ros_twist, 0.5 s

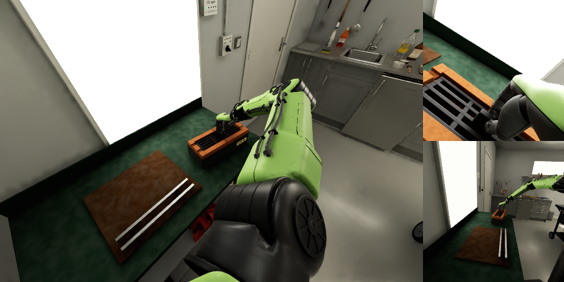R 380 -680 145, 10 3 -99, 95 -29 9, 6, tips 15 37 124, 19 58 126, 3 57 125, -12 52 122. Base. Head -60 45. Camera 91 -73 736, 35 -62 -70, -87 -49 0

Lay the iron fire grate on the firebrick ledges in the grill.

twist: {linear: {x: 0.002, y: -0.002, z: -0.083}, angular: {x: 0.00, y: 0.00, z: 0.00}}
gripper: {position: 0.000}
thumb: {thumb_x: 0.000, thumb_y: 0.000, thumb_z: 0.000}
index: {index_x: 0.000, index_y: 0.000, index_z: 0.000}
middle: {middle_x: 0.000, middle_y: 0.000, middle_z: 0.000}
ring: {ring_x: 0.000, ring_y: 0.000, ring_z: 0.000}
cmd_vel: {linear: {x: 0.000, y: 0.000}, angular: {z: 0.000}}
head: {pan: 0.00, tilt: 0.00}
